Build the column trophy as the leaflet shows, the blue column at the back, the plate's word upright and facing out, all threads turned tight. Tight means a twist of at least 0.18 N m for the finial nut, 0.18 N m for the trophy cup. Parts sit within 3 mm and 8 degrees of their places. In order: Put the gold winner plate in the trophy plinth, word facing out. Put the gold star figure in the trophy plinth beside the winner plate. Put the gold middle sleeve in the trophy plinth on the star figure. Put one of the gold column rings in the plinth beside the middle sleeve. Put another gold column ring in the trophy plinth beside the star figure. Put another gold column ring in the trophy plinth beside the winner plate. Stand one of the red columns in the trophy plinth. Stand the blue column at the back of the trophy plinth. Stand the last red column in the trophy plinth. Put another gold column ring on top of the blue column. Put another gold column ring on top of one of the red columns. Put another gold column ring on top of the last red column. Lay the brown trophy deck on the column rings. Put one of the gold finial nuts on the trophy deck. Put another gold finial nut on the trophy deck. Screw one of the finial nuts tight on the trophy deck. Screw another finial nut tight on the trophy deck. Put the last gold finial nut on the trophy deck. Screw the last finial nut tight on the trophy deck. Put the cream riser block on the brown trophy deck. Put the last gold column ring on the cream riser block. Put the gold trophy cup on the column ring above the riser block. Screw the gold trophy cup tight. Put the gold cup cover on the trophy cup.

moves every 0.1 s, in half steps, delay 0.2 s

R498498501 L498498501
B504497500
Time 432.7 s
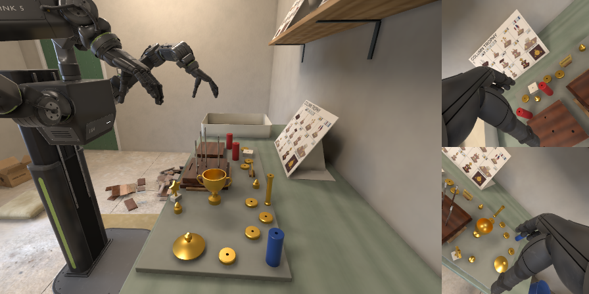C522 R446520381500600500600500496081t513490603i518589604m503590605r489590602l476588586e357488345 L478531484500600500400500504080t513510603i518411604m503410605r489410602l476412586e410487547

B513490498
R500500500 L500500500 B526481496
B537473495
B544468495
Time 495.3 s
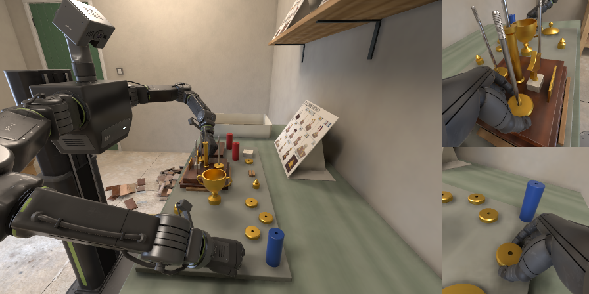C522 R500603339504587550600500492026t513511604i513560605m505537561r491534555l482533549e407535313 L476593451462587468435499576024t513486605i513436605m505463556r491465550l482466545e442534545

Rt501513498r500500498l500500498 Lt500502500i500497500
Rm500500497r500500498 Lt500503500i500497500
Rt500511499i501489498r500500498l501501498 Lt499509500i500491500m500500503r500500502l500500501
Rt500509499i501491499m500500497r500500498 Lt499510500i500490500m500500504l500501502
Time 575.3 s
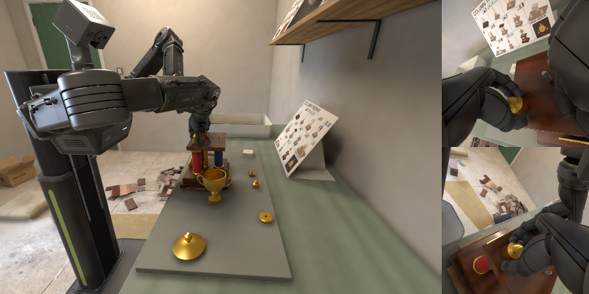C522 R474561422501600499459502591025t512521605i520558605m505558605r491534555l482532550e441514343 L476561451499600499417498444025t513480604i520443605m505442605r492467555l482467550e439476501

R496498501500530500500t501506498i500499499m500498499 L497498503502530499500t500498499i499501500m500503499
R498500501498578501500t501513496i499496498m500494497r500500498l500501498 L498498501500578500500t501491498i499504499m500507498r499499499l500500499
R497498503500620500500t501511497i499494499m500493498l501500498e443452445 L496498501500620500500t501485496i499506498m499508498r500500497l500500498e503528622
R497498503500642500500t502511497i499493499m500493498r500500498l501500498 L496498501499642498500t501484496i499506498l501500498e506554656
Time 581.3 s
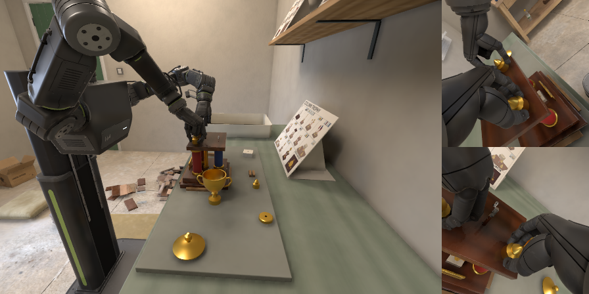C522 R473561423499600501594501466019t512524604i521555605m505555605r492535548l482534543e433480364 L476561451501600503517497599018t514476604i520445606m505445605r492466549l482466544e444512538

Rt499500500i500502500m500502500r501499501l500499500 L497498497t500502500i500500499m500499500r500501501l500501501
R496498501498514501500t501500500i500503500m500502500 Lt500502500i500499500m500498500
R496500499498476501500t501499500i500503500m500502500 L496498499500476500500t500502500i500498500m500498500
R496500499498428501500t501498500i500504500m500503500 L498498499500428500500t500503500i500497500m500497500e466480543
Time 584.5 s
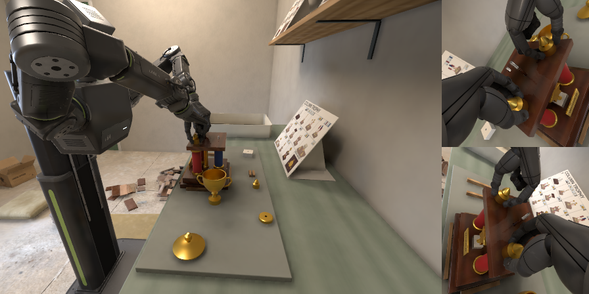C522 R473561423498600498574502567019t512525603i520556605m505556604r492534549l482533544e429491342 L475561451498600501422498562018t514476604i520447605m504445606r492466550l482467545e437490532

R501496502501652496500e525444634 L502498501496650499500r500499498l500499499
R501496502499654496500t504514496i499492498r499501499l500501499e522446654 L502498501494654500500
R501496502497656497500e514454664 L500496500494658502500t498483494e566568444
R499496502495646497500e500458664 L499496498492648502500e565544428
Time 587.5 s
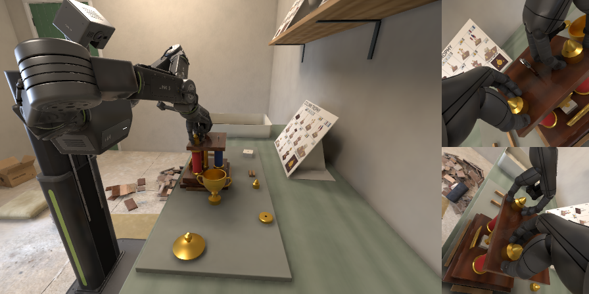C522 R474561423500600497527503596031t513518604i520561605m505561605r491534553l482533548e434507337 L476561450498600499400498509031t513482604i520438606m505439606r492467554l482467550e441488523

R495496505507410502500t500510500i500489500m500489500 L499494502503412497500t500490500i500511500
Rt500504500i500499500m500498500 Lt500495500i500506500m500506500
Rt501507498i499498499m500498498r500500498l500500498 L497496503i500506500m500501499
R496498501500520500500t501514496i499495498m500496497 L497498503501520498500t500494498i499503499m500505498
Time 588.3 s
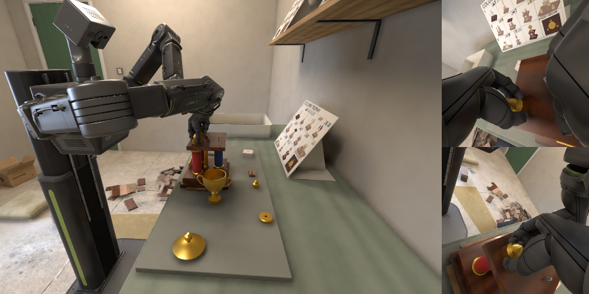C522 R474561423500600500459500591020t512524604i520557605m505556605r492534553l482533548e443517343 L476561450500600500417500445019t513477604i520446606m505444606r492466555l483467549e437473497

R497496503504646499500t502511497i500495498m500495498r500500498l500500498 L497498503499646498500r500500498
R497496503504640499500t502513496i499494498r500500498e455388525 L499498502497642497500r500500498l501500498e501604651
R495496504504638499500r500501498l500500498e476410542 L499498504497642497500e496604628
R497496503503640497500t502515496i499492499m500493499r500501498 L499498504497642497500t499483494i498507498r500500498l500500498e505618609
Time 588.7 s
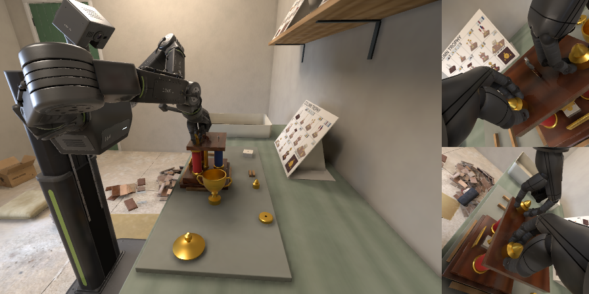C522 R474562423500600498533502594020t512524604i520557605m505556604r492534550l482533546e433503337 L475561450498600500401498515017t515476604i520448605m505445605r492466552l483467547e438482520

R499496502503644495500t503515496l500501498 L501496504497644497500e516628581
R501494502500648494500i499492498m500492498r500501499 L503496503495646497500
R501496502500652494500e526436632 L503496503496650499500t498483495m500509497r499499498l500499499
R501496502499654496500e522434654 L504496501494654500500
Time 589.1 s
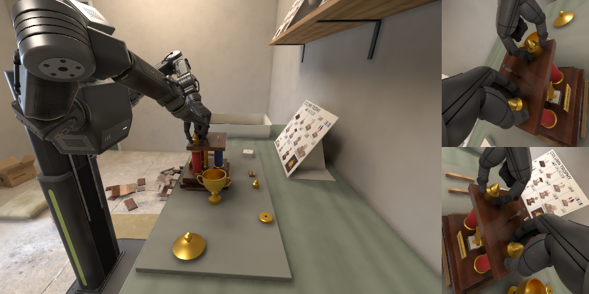C522 R473561423498600499588502548019t511525604i520557605m505557605r492535548l482534544e430490345 L475561450499600502438498578017t514476604i520448605m505445605r492466550l483467545e438498537

R501496502499656496500e512436669 L502496499494658502500
R500496500497652497500t503512497i499494499m500494498r500501499e490438679 L501498498492654502500t497486496i499506498m500507498e568550429
R500496500497616497500t501505499i500498500m500498500e482454644 L501498496494618502500t499495499i500503499m500503499
Rt500500499i500501500m500501500r500499500 L501498496494572502500t500501500i499500500m500500499
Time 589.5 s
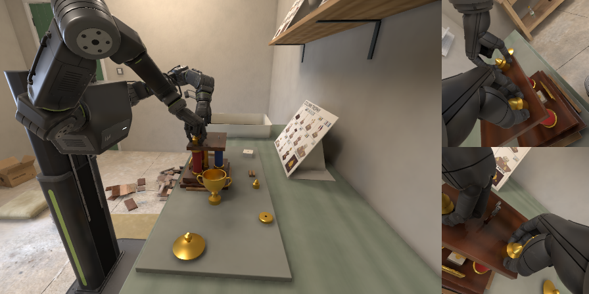C522 R473561423498600501595502470019t512525604i520556605m505556605r492535548l482535543e434480365 L475561451500600503512497599017t515475604i520447605m505445605r492466548l482466544e445513537

Rt500499500i500502500m500502500r500499501 Lt500501500i500499500m500499500
R497498497498504501500t501499500i500503500m500502500 L498498494498506501500t499502500i500499500m500498500
R497498497498460501500t501498500i500503500m500502500 L497498497500460500500t499502500i500498500m500497500
R498500499498414501500t501498500i500503500m500503500e500510419 L497498497502412499500t498504500i499494500m500495500r500500501l500500501e461478548
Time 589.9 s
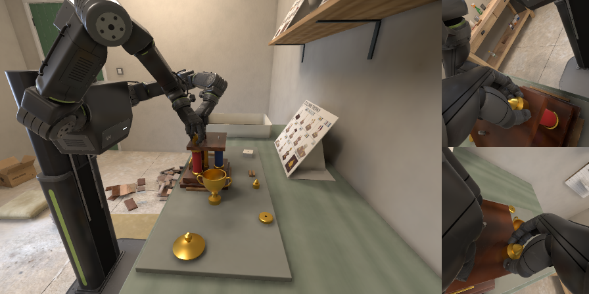C522 R474561423500600500570500428023t511522604i520557605m505558606r492535547l482535543e431475383 L476561451500600499559500581020t517478605i520445606m505444605r491466548l482466544e451517530

R498500499500376500500i500501500 L498498499500374500500t497504500i499493500r500500503l500501502
R495498497500356500500t500499500 L495496497500356500500i500496500l500501504e436438555
R495498497502350499500 L495496497496352501500t498501500r500500505
R495498497502350499500 L495496497496354499500l500500503e446398507
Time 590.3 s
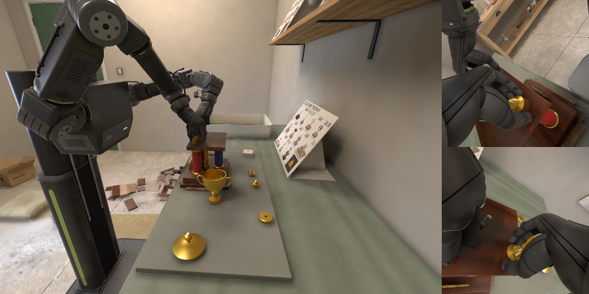C522 R474561423499600500589500454029t512520604i520560605m505560606r492535548l482535543e431475374 L476561451501600501529499596029t515482605i520440606m505439605r492466549l482467545e447514535

R495500497502354499500t500499500r500500503l501498502e488570366 L495496497496358499500r500500504e463406485
R497500497501356498500i500501500r500499503l500499504e495586379 L495496497496358499500r500500502e486424464
R499498498503356497500t501498500e512622387 L497496497496358499500l501500501
R501498498503358497500r500498503l500500502e528648405 L501494496497356497500
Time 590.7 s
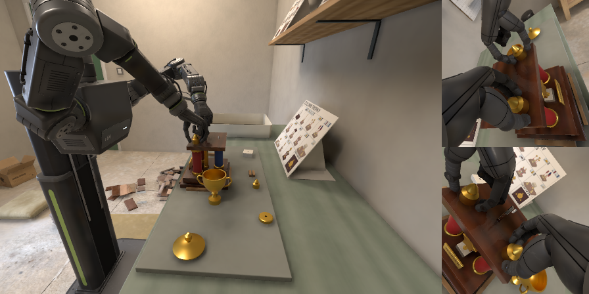C522 R473561423498600499595502531029t512519604i520560605m505561606r492535549l482534543e429482353 L476562451499600502453498588032t513483605i520438606m505438606r492466554l482467549e439501539

R503498497504356499500l500500501 L503494495498354494500e528432391
R503498495504352501500r500500502l500500501 L501494498501352496500e521416357
R499498498505346503500r500500502l500500501 L499496498503348495500e496394322
R496496501507342502500r500501502l501499503e566586544 L498496501503344497500e476392301
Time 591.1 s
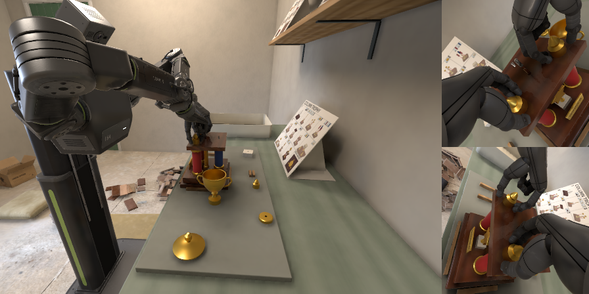C522 R473561423500600497548503587031t513518604i520561605m505561606r492533553l482533547e432501338 L475561451497600500405498532032t513483605i520438606m505438606r492466555l482467550e440492529

R495496504507358504500t500504500i500496500m500495500 L499496502503360497500t500494500i500506500m501505500e470416317
R495496504507400502500t500509500i500490500 L499494502503402495500m501511500
R497498505505446503500t500510500i500492500m500494499 Lt500494500i500506500m500506500
Rt500503500i500501500m500500499 Lt500495500i500507500m500500499
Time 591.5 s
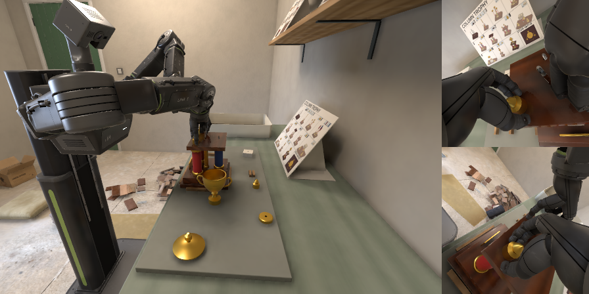C522 R474561422501600498471503596030t513518604i520560605m505560606r492533555l482532550e441515341 L475562450498600499411498455029t513481605i520440606m505439606r492466555l482467550e439476503

R496498501500512500500i499497499m500498499 L496498501502510499500t499499499i500504499m499501498
R496498501500560500500t500508497i499493498m500495498r500500499l500501499e472480468 L496498501502558499500t500494498i499504499m500507498
R496498501500604500500t501515495i499490497m500491497r500500497l500500498 L496500501500604500500t500489496i498506497m500511497r500500497l500500498e501520599
R498498501500636500500t501517495i498490497m499490497 L496498501500636500500t501485495i498508497m500511497e502542643
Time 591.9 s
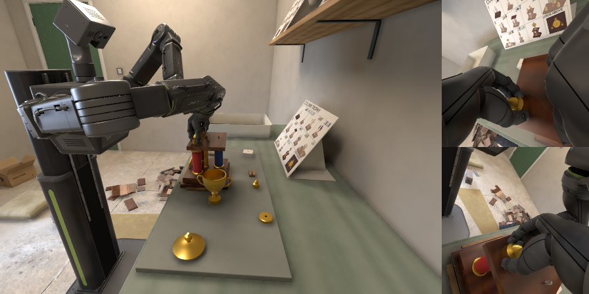C522 R474561423500600500451500587023t513522605i520557606m505558605r492534555l482532550e444517345 L476561450500600499422500437021t513477605i521445606m505442606r492466555l482467550e437474495

R498498501502648499500l501500498 L494498502500648500500t501483495l501500498e510574670
R498496501504646499500r500500498l501500498 L496498501499648498500i499508497m499511496r500500498l501500498
R498496501504642499500t502515495m500492497r500500498 L498498501499644496500t500484495i499508498r500500498e502604655
R496496501503640497500r500500498l500500498e469400540 L499498502497642497500r500500498l500500498
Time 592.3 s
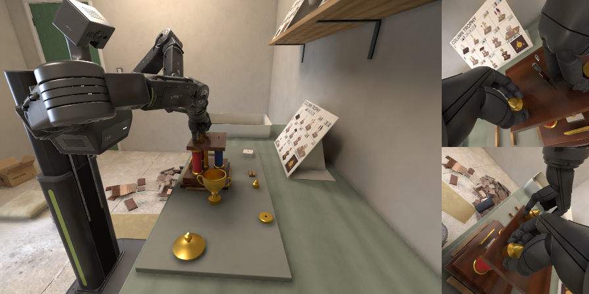C522 R474561423500600498509502600019t512525604i520555605m505556605r492534552l483533548e436509338 L476561450499600500400499492018t514475604i520446605m505444606r492466553l482467548e437478512

R496496501503640497500 L499498502497640497500r500500498l500500498e501614610
R498496501503644497500r499500498l500500498 L501498502497642497500e513626586
R500496500503646495500 L502498501497646497500t499484495r500500498l500499498
R500496500501650496500e527438625 L502498501496650499500
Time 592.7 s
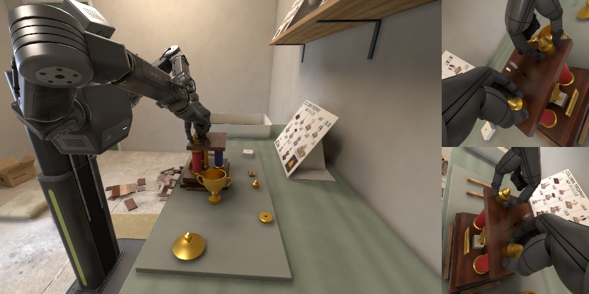C522 R473561423498600498575503566019t512525604i520555605m505556605r492533550l483533546e430493342 L475561451498600501422498563017t514475604i520447605m504444606r492466550l482467545e437492533

R499496498501654496500r500501499l500501499e524438647 L502498499496654499500
R499498498499656496500e514440662 L501498498494656502500t498483494r500499499l500499499
R499498498497656497500e500444672 L501498498494658502500e568554431
R498496499497624497500e492458643 L501498496493626504500
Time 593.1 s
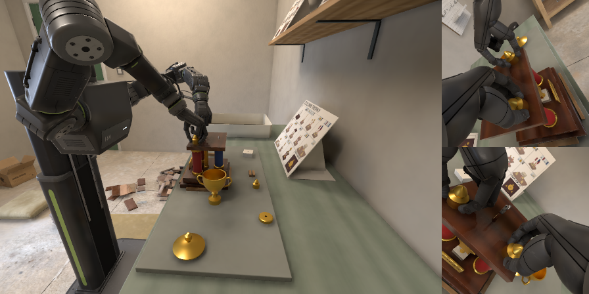C522 R473561423498600501599502484019t512524604i520555605m505556605r492534548l482533544e434481364 L475561451500600503498497600017t515476604i520447605m504445605r492466548l482466543e445512538

R498496499497578497500t502516495r500501499l500501499 L498496494495582504500
Lt496484494r499499499
Ri499492498
R497496497500504500500t502511497i499494499m500495498r500501499 L498498494
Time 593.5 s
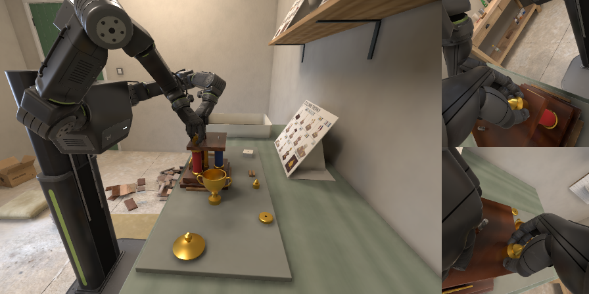C522 R474561423500600500572500431019t512524604i520554605m505555605r492534548l482534543e433476380 L476561451500600500555500584017t515475604i520447605m504445606r492465548l482465543e451517531

Lt495483494m501508497r500499500
hold
R497498497t502510497i499494498 Lt496484495i499506498
Rt501504499i499497499m500498499 Lt498493498i499503499m500504499
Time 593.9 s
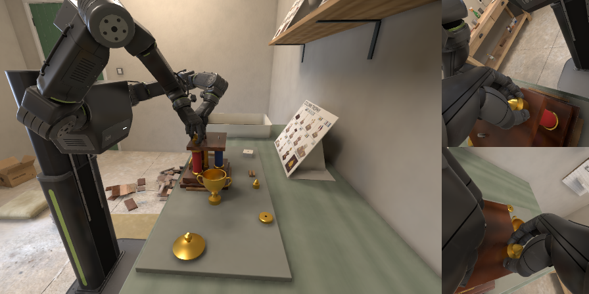C522 R474561423500600500568500427019t512524604i520555606m505556605r492536547l482535543e432475382 L475561451500600500560501580017t515476604i520447605m505445605r491464547l482465543e452517529

Rt500499500i500501500m500501500 Lt501500500i500499500m499500500r500501500
L500498494500498500500t501501500m499499500
R496500495500496500500t500499500i500502500m500502500 L500498494500496500500t500501500i500498500m499498500
R497500497500466500500t500498500i500502500m500502500 L498500494500464500500t499501500i500498500m500498500
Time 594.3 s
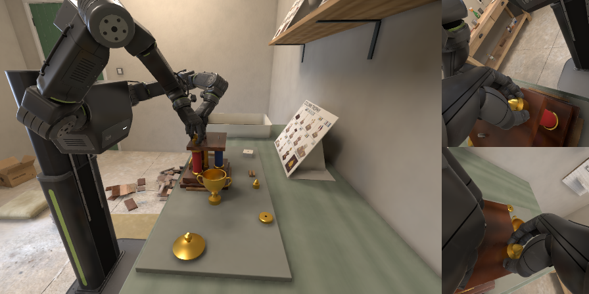C522 R474561423500600500568500427022t512522604i521556606m505557605r492536547l482535543e432475382 L476561451500600500560501580020t515478605i521446605m505444606r491465547l482465543e452517529

R497500497500420500500t500496500i500504500m500504500 L499500496502420499500t499503500i500496500m500496500e465480545
R497498497500380500500t500496500m500502500e496522381 L498500499502380499500t498504500i499495500m500496500r500501503l500500502
R495498497502358499500 L496496499500358500500t497504500l500501503
R495498497502350499500t500499500i500502500m500501500r500500502l500499502 L495494497498352499500t498501500r500501506l500502505
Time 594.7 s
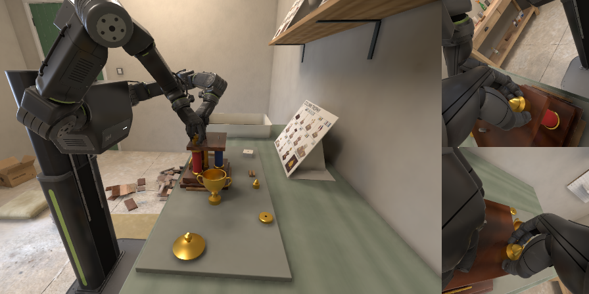C522 R474561423500600499578500437027t512520604i521558606m505559605r492536547l482535543e432475379 L476562451500600500548500588025t515480605i521443605m505442606r492465547l482465543e450516532

R497500497502352499500r500499503l500499504e481554356 L495494495496354499500i500499500m501499499l500501503e444404514
R497500497502354499500t501500500r500498506 L495496495496356499500l500500503e459402487
R497500497502356499500 L495496497496358499500r500500502e481422470
R499496498503358497500r500500503l501499503e494580404 L495496497495360497500l501500502
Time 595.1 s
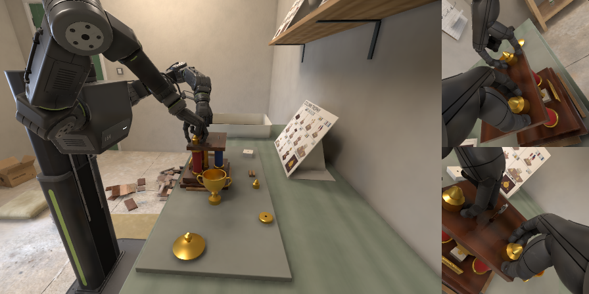C522 R473561423499600499600501508032t512517604i521561606m505561605r492535548l482534545e431481357 L476562451500600502474498597031t513483605i520439605m505439606r492466553l482467547e441506539

R502496499503360497500r500500503 L499494498497362497500
R504496499505364496500r500500502 L501494498498364494500r500500501
R504498499506360498500l500500501 L503496497499360496500e524428377
R502498499506354500500r500500501l500500501 L501496498501354496500e507402338
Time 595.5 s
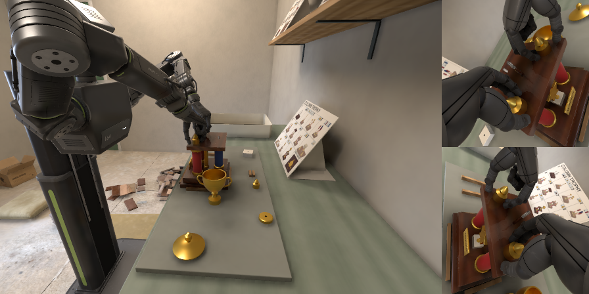C522 R473562423498600497567503574032t513517604i521562606m505561605r492534554l482533548e429491342 L475562451498600500416498554031t513483605i520439605m506438605r492466555l482467549e439495533

R498498501505346503500 L500498500503346497500e484390307
R496496501505348503500t500501500i499496499m500498500 L498496501503348497500t500497500i500502500m500502500e468402303
R495496504507382502500t500507500i499493499m500492500 L499494502505384496500t500492500i500508500m500507500
Rt500510500i500494500m500490500 L499494502503428497500t500496500i500506500
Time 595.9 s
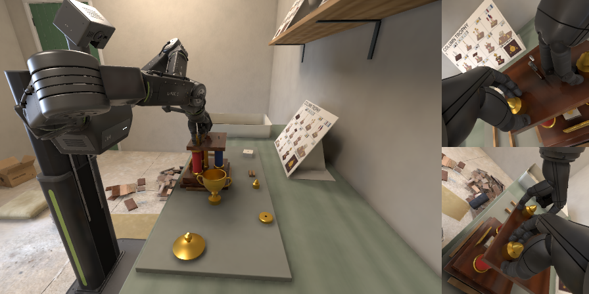C522 R474562422501600497488503599032t513518604i521562606m505561605r492534555l482533550e440513340 L476562450498600498404497471031t513483605i520439605m506438605r492466556l482467550e440478505

Rt500501500i500499500m500500499 L497496503503468497500t500495499i500502500m499502500r500500499
R496498501501496502500t500503499i499498499m500499498r500500499l500500499 L496496501501494498500t500491497i499502499m499503498r500500498l500500498
R496498499498540501500t501510497i499495498m500497497r500500497l500500498 L496498501501540498500t501485495i499505498m499506497r500500497e492496525
R496498499498588501500t501514495i499493498m500494497l501500498 L498498501500588500500i499506498m500507497
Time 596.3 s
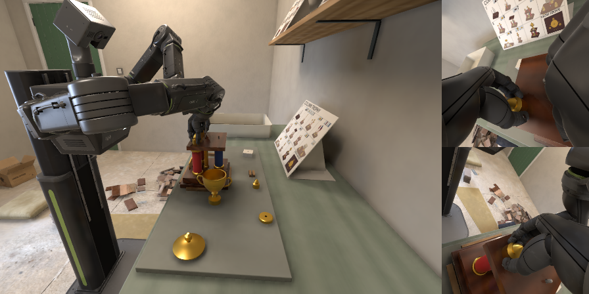C522 R474561423500600500450500587023t513522604i520558605m505557605r492534555l482533550e444516345 L476561450500600499423499436021t513477604i520444605m505442606r492466555l482467550e438474495

R496498501499626498500t502512496m500494498r500500498l501500498e439442446 L496498501500626500500t501486496i499509498m500510497r500500498l501500498e500530629
R499498502502646499500t502513496i499491498m500491497r500500498l501500498 L497496503500644500500t500486496i499507498r500500498e508560664
R499496502504646499500r500500498l500500498 L497498503499646498500r500500498l501500498e508582670
R499496502504640499500r500500498l500500498 L499498502499642498500r500500498l500500498e503594659
